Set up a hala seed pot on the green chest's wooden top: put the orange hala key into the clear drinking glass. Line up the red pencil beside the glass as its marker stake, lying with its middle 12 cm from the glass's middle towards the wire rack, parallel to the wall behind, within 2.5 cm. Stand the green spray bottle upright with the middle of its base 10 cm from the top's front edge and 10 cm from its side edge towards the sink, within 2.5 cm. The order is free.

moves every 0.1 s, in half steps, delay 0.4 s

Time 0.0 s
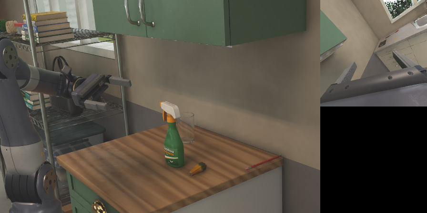C517 R463581560584507446447533422110e394541519

hold
R502496500
R502484500e500484500
R500468498e500466500
R500456498e500458498
R502448498e499460494
R502452500e499460496
R500458500e500458500
R500460500e500458500
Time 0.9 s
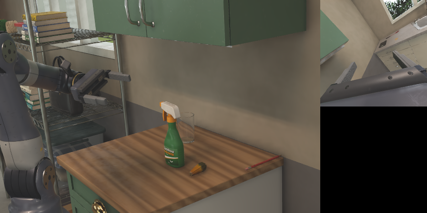C517 R463576560584507446447533422110e394537518

R502458498e500458500
R502460498e500458500
R500460500e500458502
R500462500e501458504
R502474500e501460506
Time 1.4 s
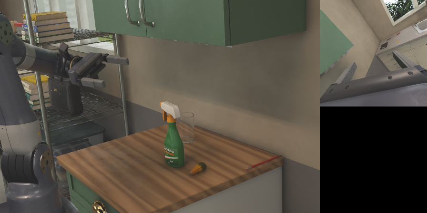C517 R463563560584507446447533422110e394526518

Re501478506
hold
hold
hold
R500498498
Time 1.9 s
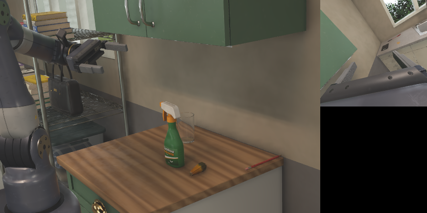C517 R463554560584507446447534422110e394515518

R502500500500500502460
R511508502497494507460
R523520503494490511460
R532532506492484518460
R537542511490480522460
R537546511489476525463
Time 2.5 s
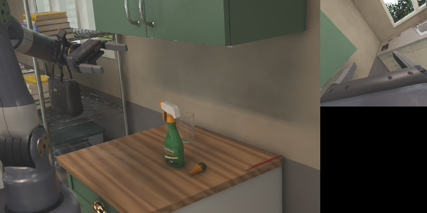C517 R463554560584507446447533422107e394514519

R535546513489474527500
R532548514489474525500
R528548515490472522500
R526548515490470522500
R521548514490470522500
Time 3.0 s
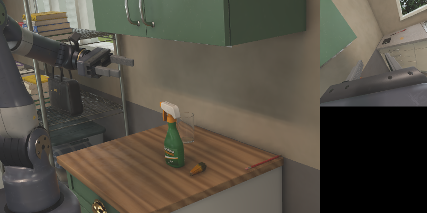C517 R471564562589518459456518412062e392515517

R520548516490472522500
R520550516490472520500
R520554516488472521500
R519556514488472521500
R521560514488472523500
